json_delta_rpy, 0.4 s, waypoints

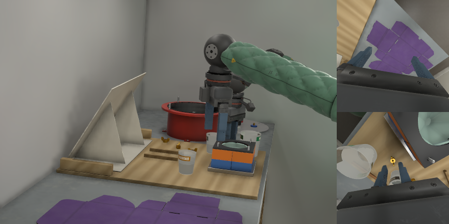R 615 -299 80, 0 0 -100, 75 66 0, 31. L 824 197 234, 0 0 -100, 0 100 0, 110. Base. Camera 1236 1571 576, -20 -96 -21, -98 19 7

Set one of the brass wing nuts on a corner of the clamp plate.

{"right": {"position": {"x": 0.3, "y": -1.0, "z": -44.7}, "rotation": {"roll": -0.2, "pitch": -0.4, "yaw": 1.0}}, "left": {"position": {"x": -0.3, "y": 0.1, "z": 0.3}, "rotation": {"roll": -0.1, "pitch": -0.1, "yaw": 0.0}}}
